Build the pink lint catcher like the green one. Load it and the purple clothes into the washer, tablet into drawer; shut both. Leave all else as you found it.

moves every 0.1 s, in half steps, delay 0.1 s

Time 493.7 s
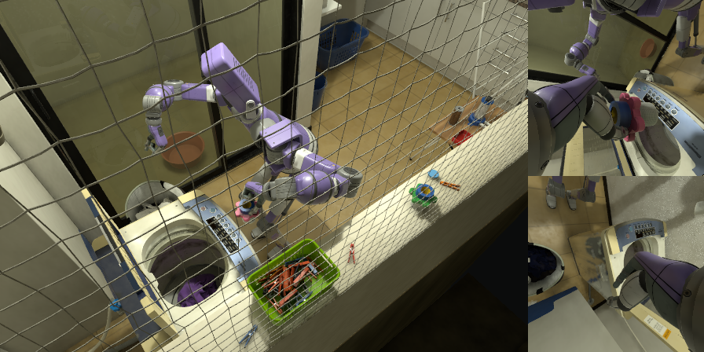C552 R360805523435573478572550451011t515528624i515565626m506543574r490540566e378789606 L469785436449582475545500411032t516485624i516421625m506455563r490457556e561775453

B506501482
B506502481
B506502481
B506502482
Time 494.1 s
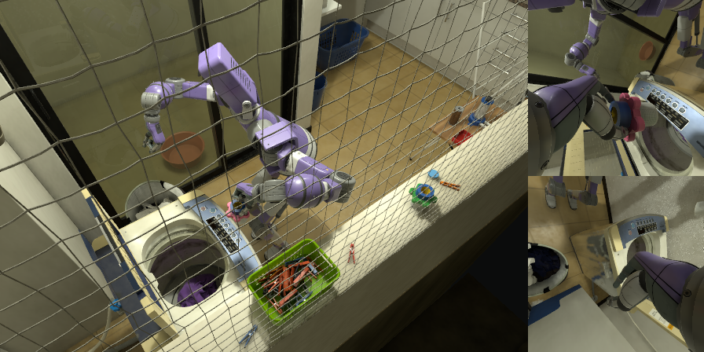C552 R357805528434573482569550447011t515528624i515565626m506543574r490540566e379789610 L461785436447582477540500408032t516485624i516421625m506455563r490457556e554775448

B506501482
B506501482
B506502481
B506502482
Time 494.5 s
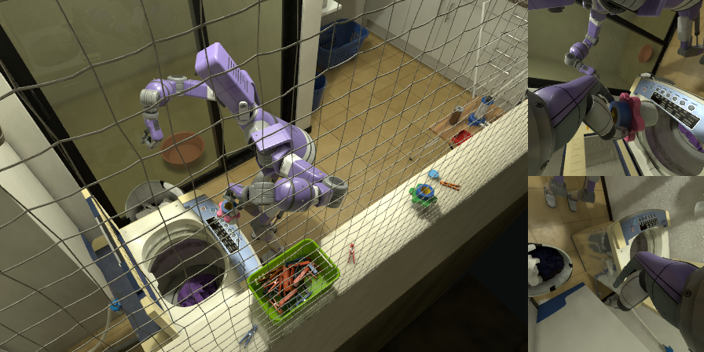C552 R354805534433573485566550444011t515528624i515565626m506543574r490540566e380789615 L453785436446582480535500406032t516485624i516421625m506455563r490457556e546775443

B506502482
B506501482
B506501482
B505502483
